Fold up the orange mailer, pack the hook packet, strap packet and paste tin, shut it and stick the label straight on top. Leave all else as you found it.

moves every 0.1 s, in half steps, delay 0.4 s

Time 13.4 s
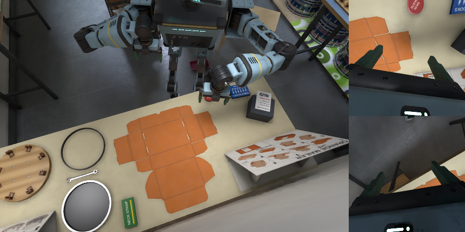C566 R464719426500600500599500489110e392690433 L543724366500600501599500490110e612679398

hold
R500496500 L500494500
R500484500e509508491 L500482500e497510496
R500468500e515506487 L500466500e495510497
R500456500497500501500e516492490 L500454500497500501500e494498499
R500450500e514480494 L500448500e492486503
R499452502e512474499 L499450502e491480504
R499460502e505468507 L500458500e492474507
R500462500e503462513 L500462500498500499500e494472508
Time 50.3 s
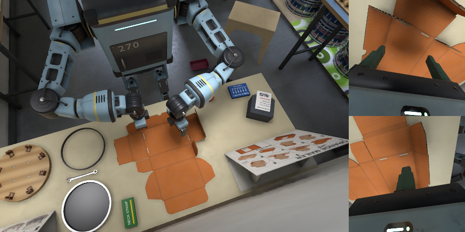C566 R454739345502600494469506595000e375672338 L498744341500600500543500410100e554682392

R485588495472500493500e492548516 L500542500
R496584485472498493500e503546513 L500534500
R502562487480498495500 L502530501
R501534494490500497500 L502530501
hold
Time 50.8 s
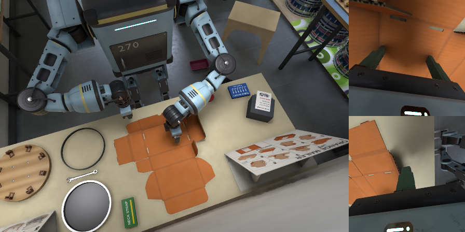C566 R439751356506598483470519594000e363680343 L495762340501600501531500405100e549690392

hold
hold
hold
hold
R502500492
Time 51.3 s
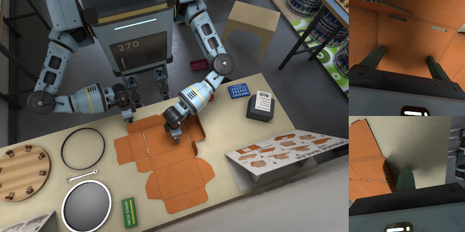C566 R439761355510595471471531590000e364686344 L495763340500600501531501405100e549690392

R501498489
hold
hold
hold
R504502475
R504502455
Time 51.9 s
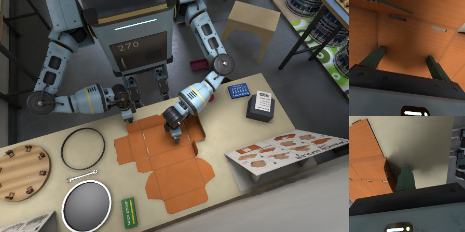C566 R439761354510595471471531590000e364685344 L495763340500600501531501405100e549690392

R505500445504500500500
R506496443508500502500
R515490443513500504500
R527486446518500504500
R547482452518500504500e548476479
R562486462516500504500
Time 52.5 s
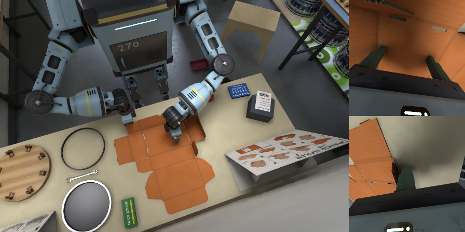C566 R440761346509596472470529591000e363682344 L495763340500600501531501405100e549690392

R571496479510500503500
R568508498
R559514516
R551516528
R538518539
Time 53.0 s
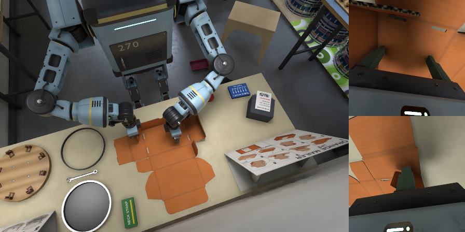C566 R451758334505599486469514594000e376679339 L495763340500600501531501405100e549690392

R525516544
R514512534
R504504518502500501500
R492492485510500503500
R481484457520502505500e486476493
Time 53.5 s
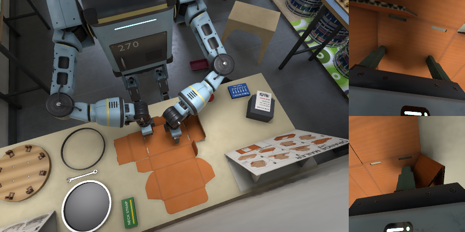C566 R464762342504599487469514594000e388684339 L495763340500600501531501405100e549690392

R471480441520516505500
R467482441514530503500
R462488447509546500500
R456492449503560499500
R460494451500564500500
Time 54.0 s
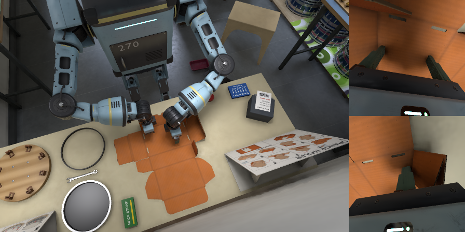C566 R462760340501600495471505596000e387681338 L495763340500600501531501405100e549690392

R466496447500564500500
R475498443500566500500e484496501
R479500440500566500500e494496499
R485500436501564498500
R486502435501564498500
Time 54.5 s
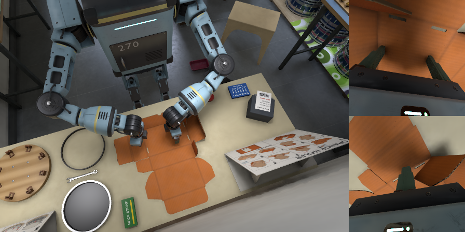C566 R452757326500600500519500598000e378681339 L495763340500600501531501405100e549690392

R488504434500564500500
R489504436500564500500
R490506439500562500500
R489512445500554500500
R494526463498534499500e518506500
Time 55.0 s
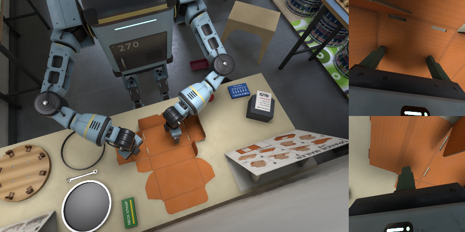C566 R447757310501600500572499569000e379681339 L495763340500600501531501405100e549690392

R497538483
R500536496
R501530498
hold
R501510498
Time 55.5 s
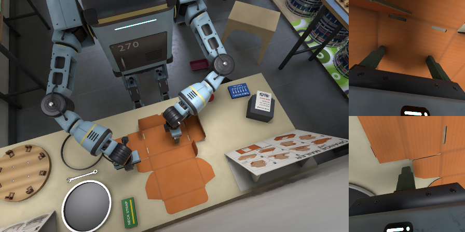C566 R444761298500600500595500531000e384683339 L495763340500600501531501405100e549690392

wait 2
R507506499
R515502501
R522500504
R519500503
R513500500
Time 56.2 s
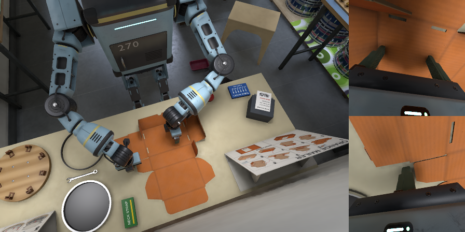C566 R444765298500600500595500531000e384685340 L495763340500600501531501405100e549690392

hold
hold
R511492501
R509482500
R511472501
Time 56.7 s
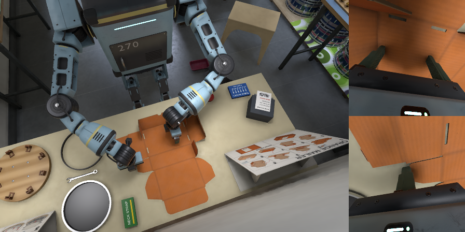C566 R447765299499600499595501531000e386685340 L495763340500600501531501405100e549690392

R516464504
R524460505
R530460508
R539464511
R547470514
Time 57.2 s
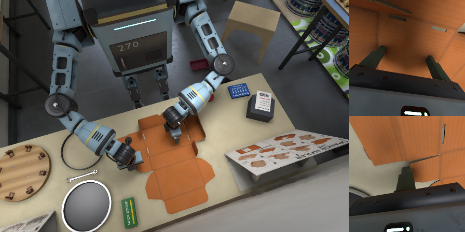C566 R447760299500600499595501531000e385682339 L495763340500600501531501405100e549690392

R553480515
R555492516e539492497
R547500513e538494499
R544508511501500498500e535502502
R542520510504500491500
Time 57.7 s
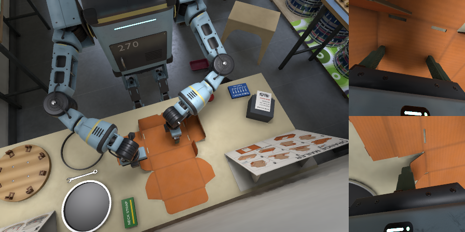C566 R455750301500600499595500531000e390679338 L495763340500600501531501405100e549690392

R542528510507500481500
R535536506507500477500
R530544506507498477500
R523548503507500477500
R517546502505500480500
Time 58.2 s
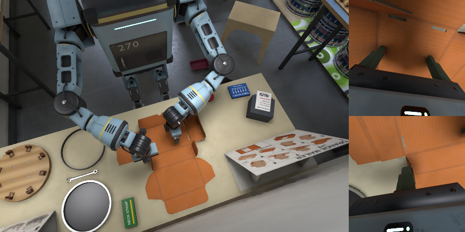C566 R468751305505600502595495531000e397681339 L495763340500600501531501405100e549690392

R505532498504500488500
hold
R487482494499500502500
R471456490498500508500
R442450491497500510500
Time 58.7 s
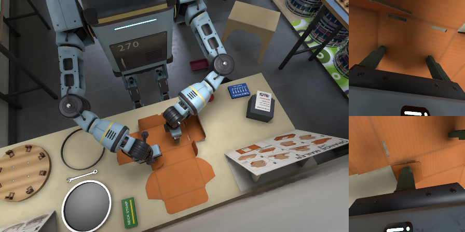C566 R474762308524597507592475530000e396689341 L495763340500600501531501405100e549690392

R418464495498500513500e429466489
R400484499498500513500e419472497
R397498504498500513500
R395510512498500513500
R398520521498500513500
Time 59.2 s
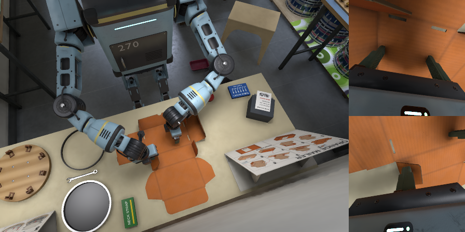C566 R465754306520598506593479531000e386683339 L495763340500600501531501405100e549690392

R400524521496500512500
R402524522496500512500
R406524522498500513500
R419526518499500511500e448492523
R450534511499500506500e471498513
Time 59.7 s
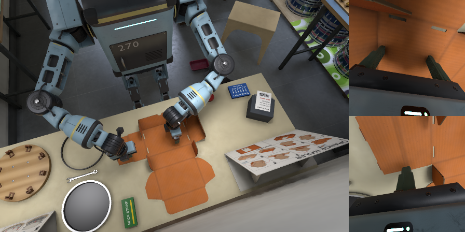C566 R438754310509600502595491531000e363681343 L495763340500600501531501405100e549690392

R480540504
R497532501
R505516498
R513508500
R519504503
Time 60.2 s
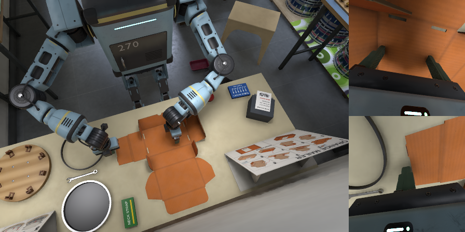C566 R418761315501600499595499531000e352681348 L495763340500600501531501405100e549690392

R519504503
hold
hold
R511494501
R513484502
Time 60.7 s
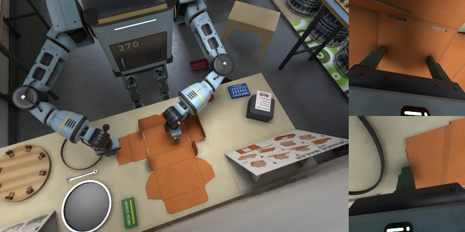C566 R419764315500600499595500531000e354682347 L495763340500600501531501405100e549690392

R516470504
R521462504
R528458507
R533458510
R543460513
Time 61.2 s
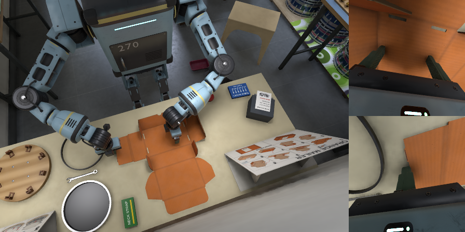C566 R419762315499600499595501531000e354681347 L495763340500600501531501405100e549690392

R549466513
R556478517
R558490518e538498483
R555504516
R548508511
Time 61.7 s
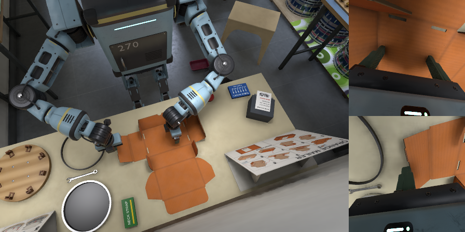C566 R425750317500600499595501531000e356677345 L495763340500600501531501405100e549690392

R544518511504500491500
R544526511507500481500
R540536509507500477500
R535544506507500477500
R529550505507500477500
